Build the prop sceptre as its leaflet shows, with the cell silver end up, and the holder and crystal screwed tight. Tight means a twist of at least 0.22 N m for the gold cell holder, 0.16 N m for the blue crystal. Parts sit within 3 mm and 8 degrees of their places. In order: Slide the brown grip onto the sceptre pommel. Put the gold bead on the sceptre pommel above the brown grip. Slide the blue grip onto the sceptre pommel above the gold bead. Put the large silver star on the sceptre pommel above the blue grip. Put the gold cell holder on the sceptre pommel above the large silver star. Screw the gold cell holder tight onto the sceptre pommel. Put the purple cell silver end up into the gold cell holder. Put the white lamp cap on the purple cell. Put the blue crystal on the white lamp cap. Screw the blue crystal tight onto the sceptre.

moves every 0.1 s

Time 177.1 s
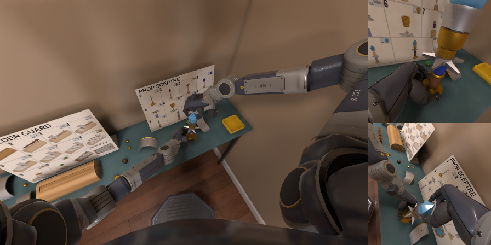C558 R509642345500600500405500533021t514521624i515570626m506544563r490542556l478542551e594550310 L508694345568569523531502405029t522484625i518424625m506455563r490457556l478458551e432633254

hold
Rt503512498i502489497r499501499
R500501501500498499500t501505499i501496499r500501500
R500500500500491499500t500499500i500501500r500499500
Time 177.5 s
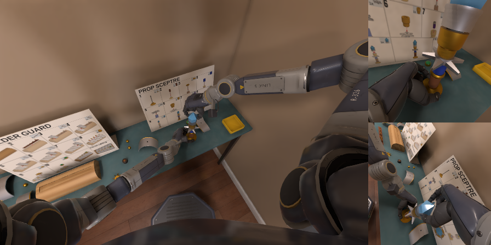C558 R509642345501600500405501530022t515521624i515571625m506544563r490543556l478542551e594550310 L508694345568569524531502405029t522484625i518424625m506455563r490457556l478458551e432633254

R500500500500482500500t499498500i499502500r500499500
R500501501499470500500t500497500i500503500
R501501501499460500500t499496500i500504500
R500501500500452500500t500493500i500508500m500499504r500499504l500500502
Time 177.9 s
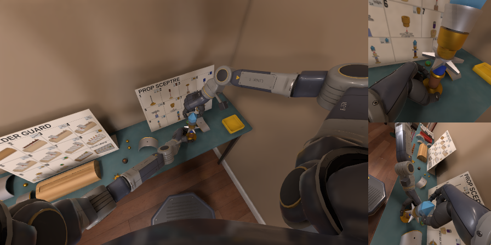C558 R509642345501600500401501490027t514517624i515574626m506544563r490542556l478542551e594565311 L508694345568569524531502405029t522484625i518424625m506455563r490457556l478458551e432633254

R499501500500448500500i500506500m500500506l501498505
R499501500499446500500t501498500m500501507r500499507l500499503
R500500500499445499500m500500506l501498505
R501500500500445499500m500499505r500500504
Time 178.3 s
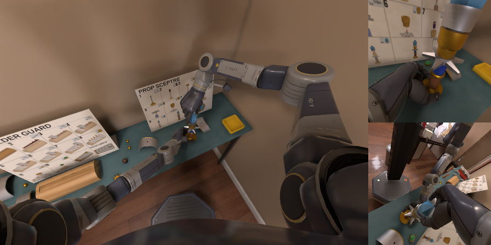C558 R509642344500600500447500415034t515513624i515580626m506544572r490540564l479540557e577570320 L508694345568569523531502405029t522484625i518424625m506455563r490457556l478458551e432633254

R501500501500445499500r500500502
R501501501500445499500r500500502l500500502
R501500501500445499500
R501500501501445499500
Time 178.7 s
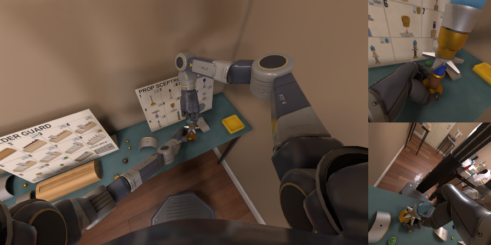C558 R509642344499600499516499401033t515513625i515580626m506543574r490540566l479539559e556568325 L508694345568569523531502405029t522484625i518424625m506455563r490457556l478458551e433633254

R501500502501445499500
R501500502501445499500
R502500502500445500500
R501500501500451500500
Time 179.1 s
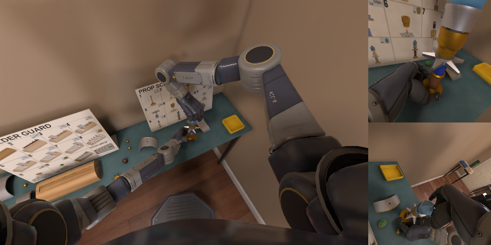C558 R510642344500600500588500453033t515513625i515580626m506543574r490540566l479539560e547563325 L508694345568569524531502405029t522484625i518424625m506455563r490457556l478458551e433633254

R501500501500462499500
R501500501500476499500
R501500501500490500500
hold
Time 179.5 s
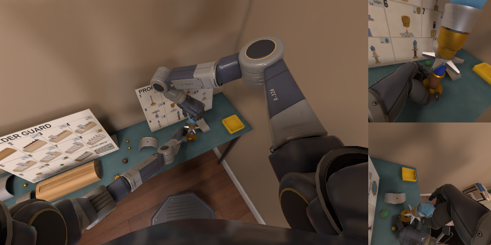C558 R510642344500600500598500481033t515513625i515580626m506543574r490540566l479539560e546559325 L508694345568569524531502405029t522484625i518424625m506455563r490457556l478458551e433633254

hold
Rt500501500i500499500
R501501500500501500500t500505500i500495500
hold
R501501500500501500500t500505500i500494500
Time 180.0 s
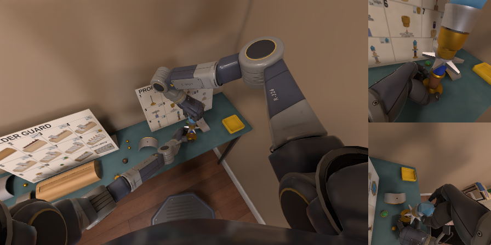C558 R510642344501600500598500480027t515517625i515576626m506543574r490540566l479539560e546559325 L508694345568569524531502405029t522484625i518424625m506455563r490457556l478458551e433633254

Rt500504500i500494500
R501501500500501500500t500504500i500494500
R501500501500503500500t500504500i500494500
R501500501500508500500t500501500i500498500
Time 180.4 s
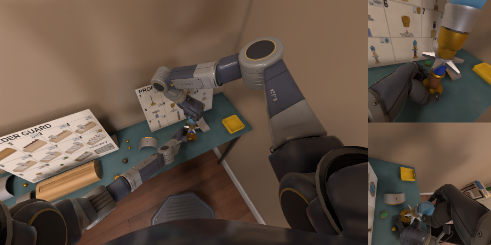C558 R510642344501600500597499476022t515520625i515571626m506543574r490540566l479539560e546559325 L508694345568569524531502405029t522484625i518424625m506455563r490457556l478458551e433633254

R501501500500516500500t501506499i501493499r500500499l500500499
R500501500500532500500t502512498i502488497m500500497r500500497l500500497
R500500500500547500500t502515497i502485496l501500497
R501500500500553501500m500500497r500500497
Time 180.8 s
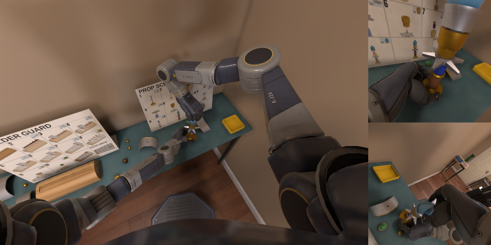C558 R510642344501600500571499429020t515521624i516570625m506543571r490540563l479539557e547564325 L508694345568569523531502405029t522484625i518424625m506455563r490457556l478458551e433633254

R501501501501554501500t502516496i501485496m500500497r500500497l501501498
R501500501501555500500m500500497l500500498
R501500500500555500500m500500497r500500497l500500498
R501500500500555500500m500500497r500500497l500500498
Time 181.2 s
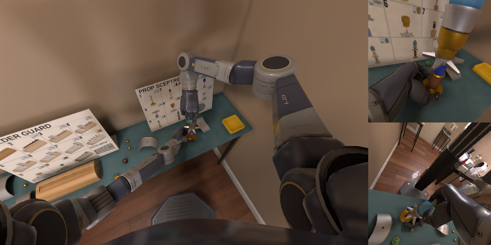C558 R509642344501600500496500400020t514521624i515569625m506543567r490540560l479540554e558569324 L508694345568569523531502405029t522484625i518424625m506455563r490457556l478458551e433633254

R501500500500554500500
R501500500500554501500t503516497m500500497r500501497l500501498
R501500500501555501500
R501500500501555500500
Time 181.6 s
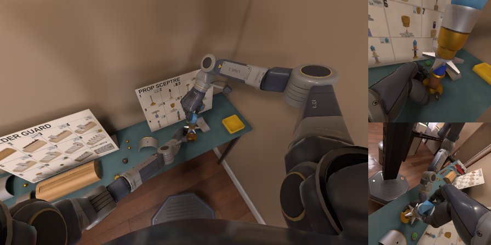C558 R509642344501600500431501428020t514521624i515569625m506543564r490541557l479541552e580571318 L508694345568569523531502405029t522484625i518424625m506455563r490457556l478458551e432633253

R501500500501554500500m500501499r499501499l500501499
R501500500501553501500e539482478
R501500499501551501500
R500500499501543500500m500501499r500502499
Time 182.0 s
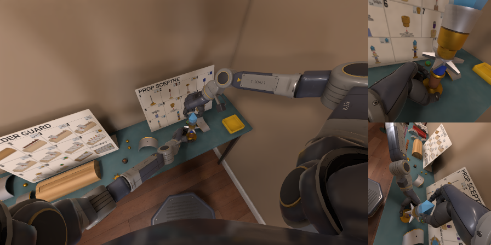C558 R509642345501600500400501508020t514522624i515570625m506544563r490542556l478542551e596563310 L508693345568569524531502405029t522484625i518424625m506455563r490457556l478458551e432633254

R500500499501534500500
R500500499500520501500
R500500499500507501500
hold
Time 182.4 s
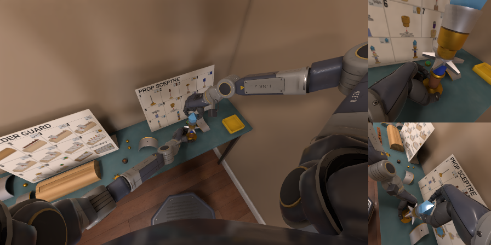C558 R509642345500600500406500533021t514521624i515570625m506545563r490543556l478542551e595551310 L508694345568569523531502405029t522484625i518424625m506455563r490457556l478458551e432633254

hold
Rt502509498i501491498
R500500499500497499500t500502500i500498500
R500500499500491499500t500499500i500501500
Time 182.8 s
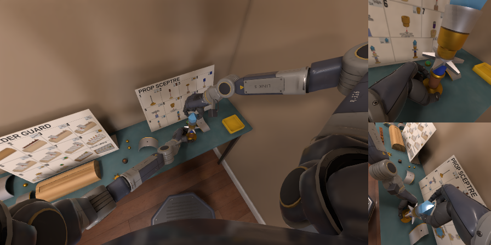C558 R509642345500600500405500531022t514521624i514570625m506545563r490543556l478542551e595552310 L508694345568569523531502405029t522484625i518424625m506455563r490457556l478458551e432633254

R500500499500482500500t500497500i500502500
R500500500500469500500t500497500i500503500
R500500500500458500500t500494500i500507500m500500502r500499501l500499501
R500500500499451500500i501508500m500499506r500499502l500498504
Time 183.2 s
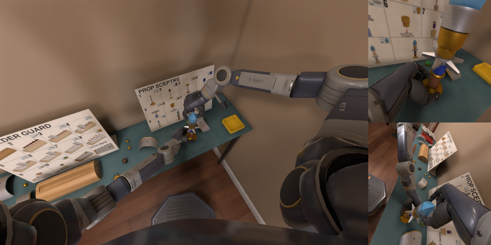C558 R509642344501600500401501488028t514517624i514575626m506545563r490543556l478541551e594566311 L508694345568569524531502405029t522484625i518424625m506455563r490457556l478458551e432633254

R500501500499447500500i501505500m500498507r500498506l500499503
R499501500500446500500t501499500m500499507r500499504l501499505
R500500500500445500500m500500505r500497504
R501500500500445499500m500500504r500498503l501499504
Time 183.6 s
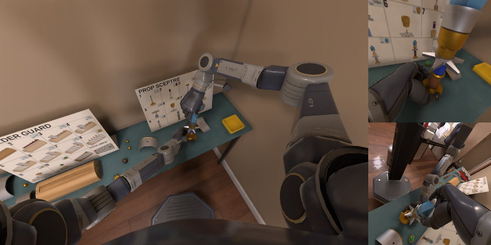C558 R509642344499600500449500414033t515513624i515580626m506543572r490540562l479539557e577570320 L508694345568569523531502405029t522484625i518424625m506455563r490457556l478458551e432633254

R501500500500445499500r500499503l500500502
R501500501500445499500m500500501l500500502
R500500501500445499500r500500502
R501500502501445499500r500501502
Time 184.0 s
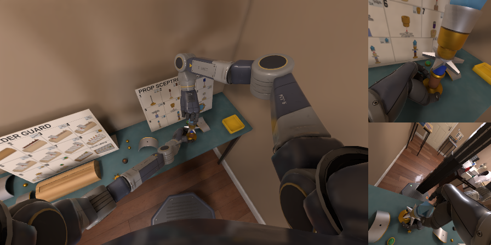C558 R509642343499600499528499404033t515513625i515580626m506543574r490539565l478539560e556569324 L508694345568569523531502405029t522484625i518424625m506455563r490457556l478458551e432633254

R501500502501445499500
R501499502501445499500
R501500501501446499500
R501500501500453500500 L499514497
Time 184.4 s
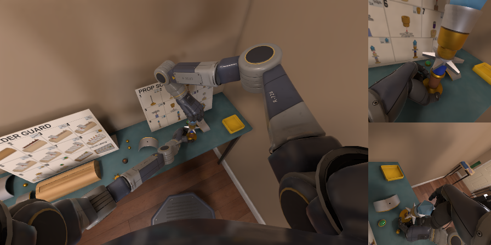C558 R509642344500600500589500454033t515513625i515580626m506543574r490540566l478539560e547563325 L508694345568569524531502405029t522484625i518424625m506455563r490457556l478458551e433633254

R501500501500463500500
R501500502500478500500
R501501501500492500500
hold
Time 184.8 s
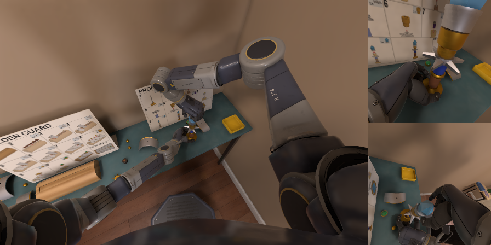C558 R509642344500600500598500481033t515513625i515580626m506543574r490540566l478539560e546559325 L508694345568569524531502405029t522484625i518424625m506455563r490457556l478458551e433633254

R501500500500500500500
hold
Rt500502500i500498500
R501501502t500505500i500495500
R502501503
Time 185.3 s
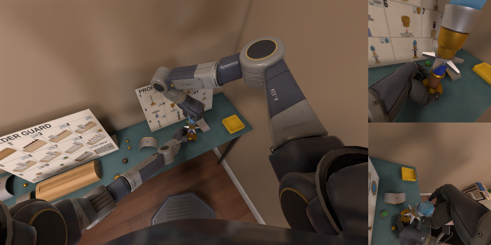C558 R510642344500600500598500481030t515515625i515578626m506543574r490540566l478539560e546559325 L508694345568569524531502405029t522484625i518424625m506455563r490457556l478458551e433633254

R502501502500501500500t500505500i500495500
Rt500504500i500495500
R501500500500501500500t500504500i500495500
R501500500500502500500t500504500i500495500
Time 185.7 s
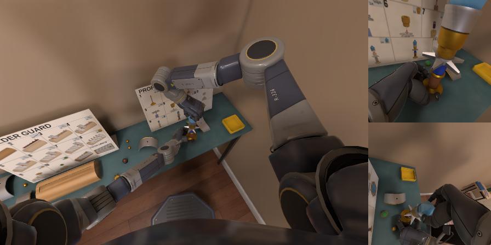C558 R510642344500600500598500479023t516520625i515572626m506543574r490540566l478539560e547559325 L508694345568569524531502405029t522484625i518424625m506455563r490457556l478458551e433633254

R501500501500506500500t500501500i500498500
R501501501500512500500t500507499i500493499r500500499l500500499
R500501500500527500500t501512497i501488497m500500497r500500497l501500497
R500500500500543500500t502515497i502485496
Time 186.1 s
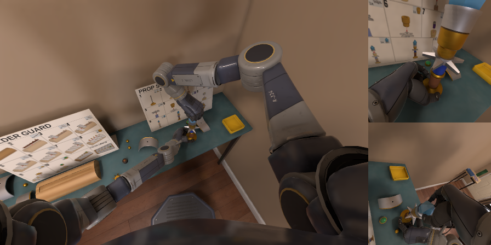C558 R510642344501600500587500450020t515521624i515570626m506543572r490540564l479539558e546562325 L508694345568569524531502405029t522484625i518424625m506455563r490457556l478458551e433633254

R501500500500552500500m500500497r500500497l501501497
R501500500500555500500t501516497i501485496m500500497r500500497l501500498
R501500500500555501500m500500497r500500497l500500498
R501500500501554501500t502516497m500500497r500500497l500500498
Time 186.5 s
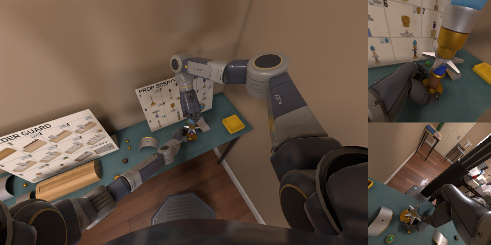C558 R510642344500600500522500403020t515521624i515570625m506543568r490540561l479540555e553568325 L508694345569569524531502405029t522484625i518424625m506455563r490457556l478458551e433633254

R500500500501554500500
R500501500500555500500m500500497r500501497l500501498
R500500501500555500500
R500500501500554501500
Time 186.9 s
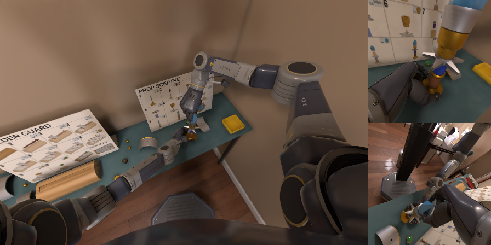C558 R509642344501600500444501417020t515521624i515570625m506543565r490541558l479541553e572571321 L508694345568569524531502405029t522484625i518424625m506455563r490457556l478458551e432633254

R501500501500554501500m500501498r499501498l500501498
R501500501500555500500
R500500501500554500500
R500500501501551500500m500501499r500502499
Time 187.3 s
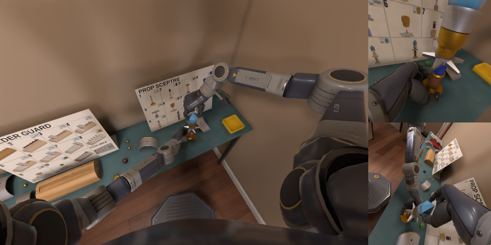C558 R509642345501600500401501484021t515521625i515570625m506544564r490542556l478542551e592569312 L508694345568569524531502405029t522484625i518424625m506455563r490457556l478458551e432633254

R501500501501545501500
R501500501501537501500
R500500501500525500500
R500500500500511500500
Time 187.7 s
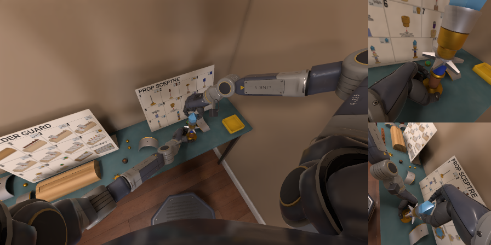C558 R509642345500600500405500531021t515521625i514570625m506545563r490543556l478542551e596555310 L508694345568569524531502405029t522484625i518424625m506455563r490457556l478458551e432633254

R500500500500503500500
hold
hold
Rt501508499i501492499
R500500501500498500500t500499500i500499500
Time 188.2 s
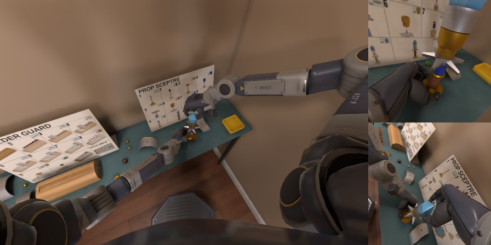C558 R509642345500600500405500532021t515521625i514570625m506545563r490543556l478542551e596553310 L508694345568569524531502405029t522484625i518424625m506455563r490457556l478458551e432633254

R500500501500491500500t500499500i500501500
R501500500500482500500t500498500i500503500
R501501500500469500500t500497500i500504500
R500501501500459500500t500493500i501508500m500499503r500499502l500499501
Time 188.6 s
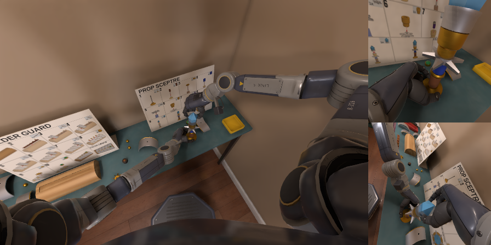C558 R509642345501600500400501505026t515519625i514574626m506545563r490543556l478542551e597564309 L508694345568569524531502405029t522484625i518424625m506455563r490457556l478458551e432633254

R499501500499452500500t500494500i501507500m500499507r500496503l501497503
R500500500500448500500t500497500i501504500m500498507r500499505l501498505
R500500500500446500500i500501500m500500506r500499504
R500500501500446499500m500500505r500500506l500500502
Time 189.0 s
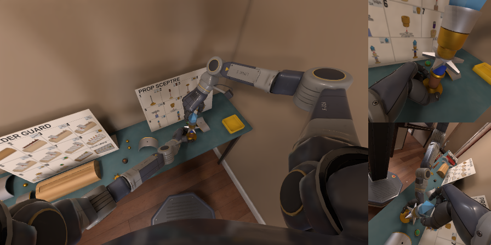C558 R509642344500600501424500435033t515513625i515580626m506543571r490541560l479539555e583571317 L508694345568569524531502405029t522484625i518424625m506455563r490457556l478458551e432633254

R500501500500446499500l500500502
R500501500500446499500r500500504
R501500501500446499500l500500502
R501500502500446499500
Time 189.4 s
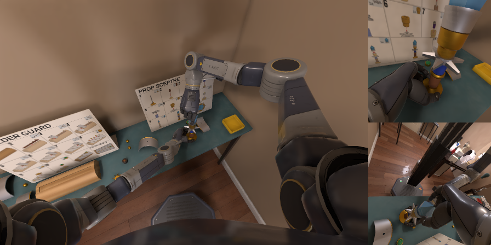C558 R509642344499600500495500400033t515513625i515580626m506544574r490540565l478539557e561570324 L508694345568569524531502405029t522484625i518424625m506455563r490457556l478458551e433633254

R501500502501446499500l501500502
R502500501501446499500
R502500501501445499500
R501500502501446499500
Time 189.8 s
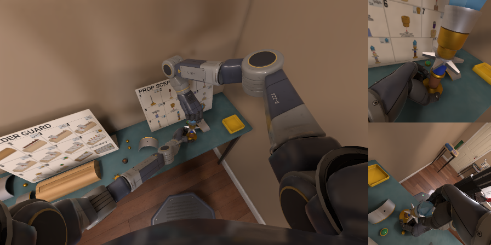C558 R510642344499600500569500428033t515513625i515580626m506544574r490540566l479539559e549565325 L509694345568569524531502405029t522484625i518424625m506455563r490457556l478458551e433633254

R501500502500454499500
R501500501500464499500
R501500501500478500500
R501500501500491500500
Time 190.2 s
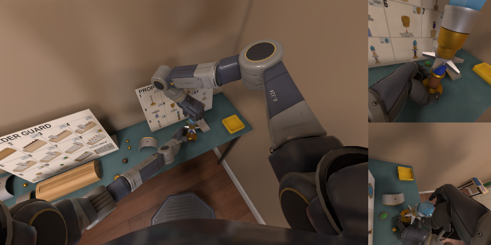C558 R510642344500600500597500475033t515513625i515580626m506544574r490540566l479539559e547561325 L509694345568569524531502405029t522484625i518424625m506455563r490457556l478458551e433633254

hold
hold
R500501500500501500500t500502500i500498500
Rt500505500i500495500
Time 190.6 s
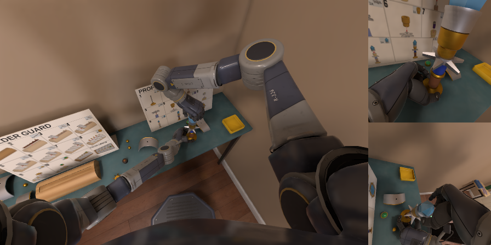C558 R510642345501600500597499476033t515513625i515580626m506544574r490540566l479539559e546560325 L508694345568569524531502405029t522484625i518424625m506455563r490457556l478458551e433633254

R501501500500501500500i500495500
R501501500t500505500i500494500
R501501500500502500500t500505500i500494500
R501501500500503500500t500505500i500494500
